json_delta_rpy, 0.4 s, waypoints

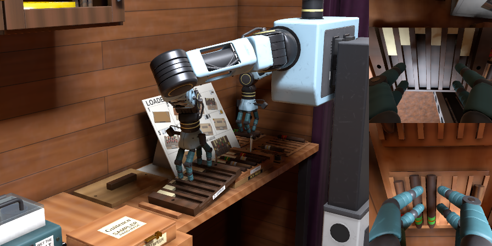R 503 -441 42, 0 0 -100, 1 100 0, 24, tips 19 -20 131, 19 20 131, -19 20 131, -19 -20 131. L 319 209 86, -1 -16 -99, 1 -99 16, 86, tips 19 51 131, 19 -51 131, -19 -51 131, -19 51 131. Base. Camera -542 1417 617, 58 -78 -25, -80 -60 -1

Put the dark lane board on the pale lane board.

{"right": {"position": {"x": 0.3, "y": -0.3, "z": -0.3}, "grip": 0.22, "thumb": {"thumb_x": 0.0, "thumb_y": -0.2, "thumb_z": 0.1}, "index": {"index_x": 0.0, "index_y": 0.4, "index_z": 0.2}, "middle": {"middle_x": 0.0, "middle_y": 0.4, "middle_z": 0.2}, "ring": {"ring_x": 0.0, "ring_y": -0.8, "ring_z": 0.2}}, "left": {"position": {"x": -1.5, "y": -3.6, "z": -50.6}, "rotation": {"roll": -1.0, "pitch": -0.4, "yaw": 0.1}, "index": {"index_x": 0.0, "index_y": -0.9, "index_z": -0.5}, "middle": {"middle_x": 0.0, "middle_y": -0.1, "middle_z": -0.1}, "ring": {"ring_x": 0.0, "ring_y": 0.3, "ring_z": -0.1}}, "base": {"forward": 0.3, "left": -0.2, "turn_left": 0.0}}
